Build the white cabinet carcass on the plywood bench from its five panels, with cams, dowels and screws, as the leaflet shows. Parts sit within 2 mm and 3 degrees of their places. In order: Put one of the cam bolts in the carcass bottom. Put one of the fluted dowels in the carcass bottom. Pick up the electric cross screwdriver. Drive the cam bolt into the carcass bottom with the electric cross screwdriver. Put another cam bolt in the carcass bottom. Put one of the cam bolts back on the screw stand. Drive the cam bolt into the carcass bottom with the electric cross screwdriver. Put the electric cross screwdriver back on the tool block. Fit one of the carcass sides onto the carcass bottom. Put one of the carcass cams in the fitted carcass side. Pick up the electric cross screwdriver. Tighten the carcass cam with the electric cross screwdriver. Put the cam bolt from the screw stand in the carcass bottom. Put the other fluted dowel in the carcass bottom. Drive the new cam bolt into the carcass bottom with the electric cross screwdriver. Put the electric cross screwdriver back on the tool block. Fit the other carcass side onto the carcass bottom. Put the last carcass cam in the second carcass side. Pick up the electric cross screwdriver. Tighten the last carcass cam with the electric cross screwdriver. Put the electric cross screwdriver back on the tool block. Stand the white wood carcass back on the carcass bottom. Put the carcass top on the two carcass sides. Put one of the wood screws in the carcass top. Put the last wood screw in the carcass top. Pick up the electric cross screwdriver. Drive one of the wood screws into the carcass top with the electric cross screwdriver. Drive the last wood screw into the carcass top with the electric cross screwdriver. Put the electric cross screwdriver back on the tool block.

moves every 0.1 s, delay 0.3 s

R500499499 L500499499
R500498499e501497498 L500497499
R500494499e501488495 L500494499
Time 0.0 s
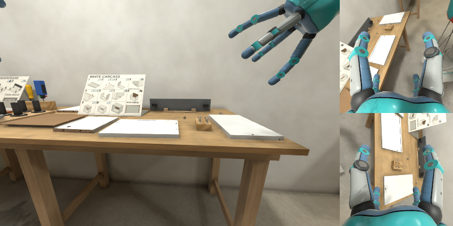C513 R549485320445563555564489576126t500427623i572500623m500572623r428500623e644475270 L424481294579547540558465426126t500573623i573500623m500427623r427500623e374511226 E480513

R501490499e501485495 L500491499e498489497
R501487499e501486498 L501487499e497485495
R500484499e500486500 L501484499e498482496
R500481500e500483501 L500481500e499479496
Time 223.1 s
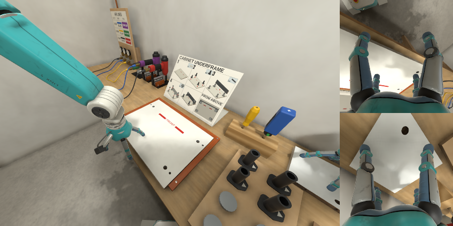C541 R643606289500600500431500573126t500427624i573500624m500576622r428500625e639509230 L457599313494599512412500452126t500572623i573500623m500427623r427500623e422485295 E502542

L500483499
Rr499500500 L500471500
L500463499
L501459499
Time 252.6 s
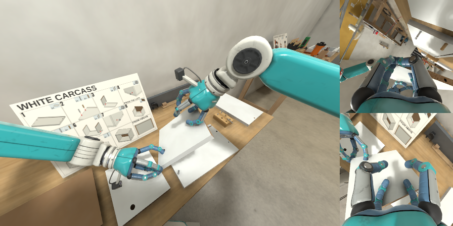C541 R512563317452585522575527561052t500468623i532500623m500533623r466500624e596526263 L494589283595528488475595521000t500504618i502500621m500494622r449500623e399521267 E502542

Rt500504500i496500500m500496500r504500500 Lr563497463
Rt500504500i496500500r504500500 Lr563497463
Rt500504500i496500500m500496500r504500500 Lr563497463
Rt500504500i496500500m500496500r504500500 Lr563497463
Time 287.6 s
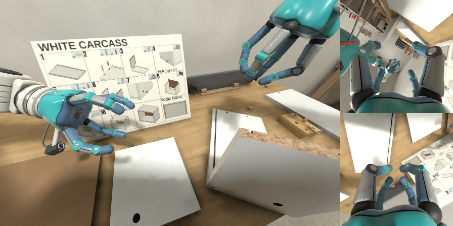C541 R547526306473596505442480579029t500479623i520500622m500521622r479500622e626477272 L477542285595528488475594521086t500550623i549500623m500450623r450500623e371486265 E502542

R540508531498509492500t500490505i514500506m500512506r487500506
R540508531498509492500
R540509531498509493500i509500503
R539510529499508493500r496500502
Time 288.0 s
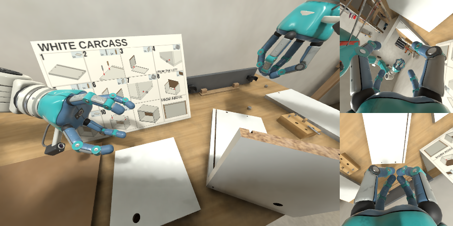C541 R565530320484599502451490587014t500485621i511500620m500512620r488500619e628476270 L477542285595528488475594521086t500550623i549500623m500450623r450500623e371486265 E502542

R534514526499507493500m500502501
R527518520499506494500i501500501
R516519512
R507517504
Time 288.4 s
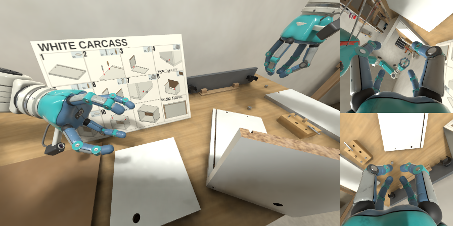C541 R582535334494600501462497592027t500480623i520500622m500520623r480500622e625476273 L477542285595528488475594521086t500550623i549500623m500450623r450500623e371486265 E502542

R502510500501501499500
L500499499
hold
hold
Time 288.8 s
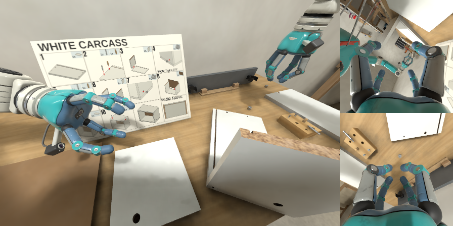C541 R590543340499600499467500594028t500479623i521500623m500521623r479500623e622480275 L477542285595528488475594521086t500550623i549500623m500450623r450500623e371486265 E502542

R499506501
R497516503
R495528506e488513507
R495534507e485516508
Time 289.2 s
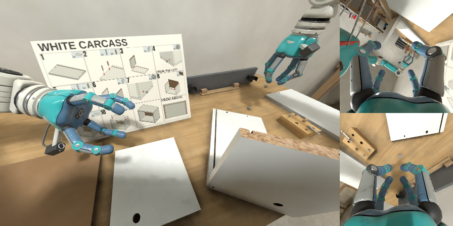C541 R590544340500600500468500595028t500479623i521500623m500521623r479500623e622480275 L477542285595528488475594521086t500550623i549500623m500450623r450500623e371487265 E502542

R496530506e486516506
R497521504e489512504
R498510501
hold
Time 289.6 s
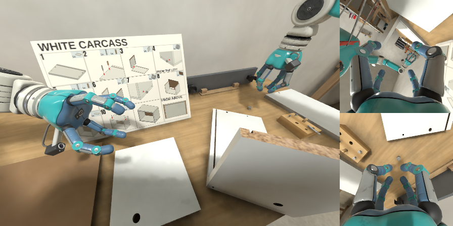C541 R588555343500600500468500595028t500479623i521500623m500521623r479500623e617486278 L477542285595528488475594521086t500550623i549500623m500450623r450500623e371487265 E502542

hold
hold
R500504500500506500500
R500510500500513500500
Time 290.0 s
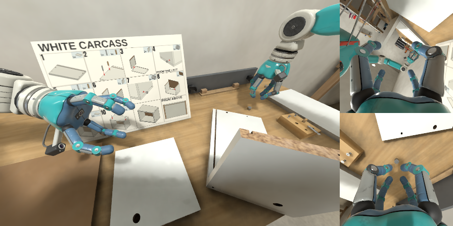C541 R587562344500600500468500595028t500479623i521500623m500521623r479500623e614489279 L477542285595528488475594521086t500550623i549500623m500450623r450500623e371487265 E502542

R500516499500520500500
R500518499500523500500
R499516499500521500500
R499512499500516500500
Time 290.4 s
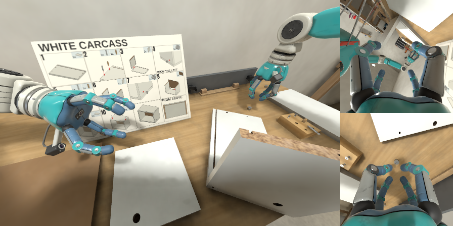C541 R587564344500600500477500597028t500479623i521500623m500521623r479500623e613491279 L477542285595528488475594521086t500550623i549500623m500450623r450500623e371487265 E502542

R500506499500509500500
hold
R500499500
hold
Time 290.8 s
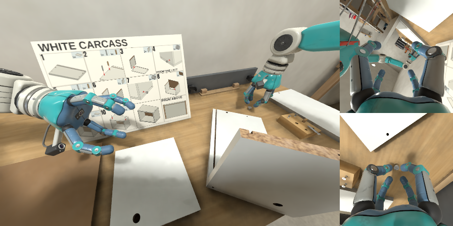C541 R587571344500600500507500600028t500479623i521500623m500521623r479500623e610495279 L477542285595528488475594521086t500550623i549500623m500450623r450500623e371487265 E502542

hold
R500501499
R499504499
R499508498
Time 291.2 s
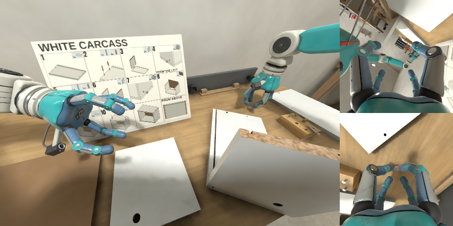C541 R587572344500600500510500600028t500479623i521500623m500521623r479500623e610496279 L477542285595528488475594521086t500550623i549500623m500450623r450500623e371487265 E502542

R500509498
R500509498
R500508499
R500506499
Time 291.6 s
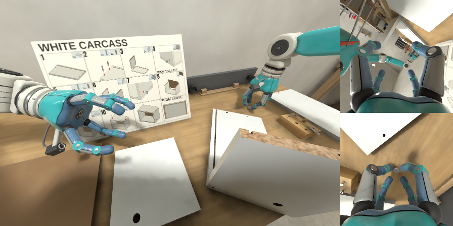C541 R587575344500600500509500600028t500479623i521500623m500521623r479500623e609497279 L477542285595528488475594521086t500550623i549500623m500450623r450500623e371487265 E502542

R500503500
R500501500
R500500499
hold
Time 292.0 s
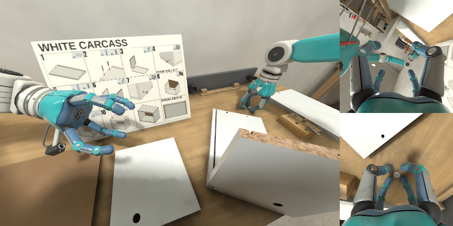C541 R587579344500600500509500600028t500479623i521500623m500521623r479500623e607499279 L477542285595528488475594521086t500550623i549500623m500450623r450500623e371487265 E502542

hold
R500496499
R499493499
hold
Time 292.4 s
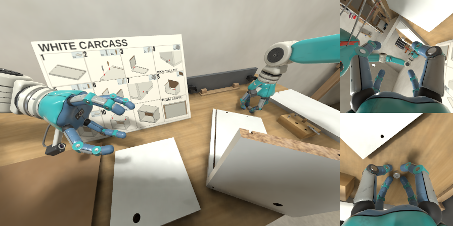C541 R587579344500600500509500600028t500479623i521500623m500521623r479500623e607499279 L477542285595528488475594521086t500550623i549500623m500450623r450500623e371487265 E502542

R500496499
hold
hold
R500500499
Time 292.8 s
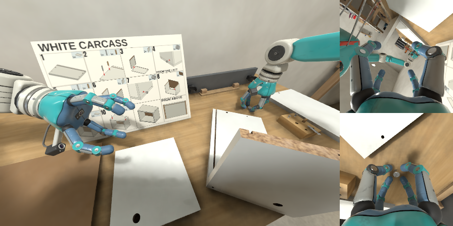C541 R586577344500600500509500600028t500479623i521500623m500521623r479500623e607498279 L477542285595528488475594521086t500550623i549500623m500450623r450500623e371487265 E502542

hold
hold
hold
Rt500505500i494500500m500495500r505500500
